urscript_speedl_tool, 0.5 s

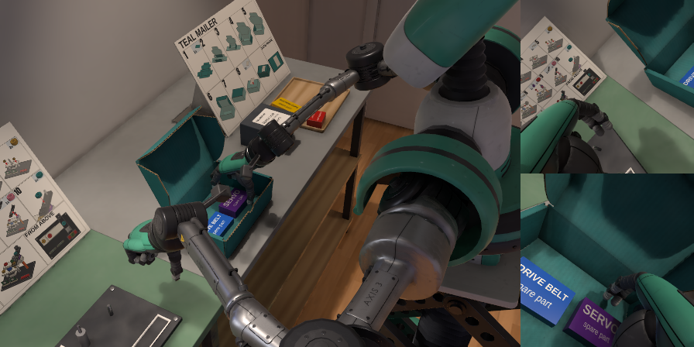R -75 856 940, 0 100 0, -89 0 46, 70, tips 15 4 124, 24 89 126, 7 89 126, -10 40 65, -22 40 58. L -191 750 637, 1 100 1, 74 0 -67, 56, tips 15 -12 125, 23 -83 125, 6 -82 125, -9 -40 65, -22 -39 59. Base. Camera 1635, -1 64 77, 100 1 0

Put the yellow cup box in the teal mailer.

speedl(in_tool([-0.055, -0.074, -0.151, 0.00, 0.00, 0.02]), a=5) # right
rq_move(67) # right
set_thumb([0.000, 0.000, 0.000]) # right
set_index([0.000, 0.000, 0.000]) # right
set_middle([0.000, 0.000, 0.000]) # right
set_ring([0.000, 0.000, 0.000]) # right
set_little([0.001, -0.001, 0.002]) # right
speedl(in_tool([0.000, 0.000, 0.000, 0.00, 0.00, 0.00]), a=5) # left
rq_move(106) # left
set_thumb([0.000, 0.000, 0.000]) # left
set_index([0.000, 0.000, 0.000]) # left
set_middle([0.000, 0.000, 0.000]) # left
set_ring([0.000, 0.000, 0.000]) # left
set_little([0.000, 0.000, 0.000]) # left
set_base([0.000, 0.000, 0.000])
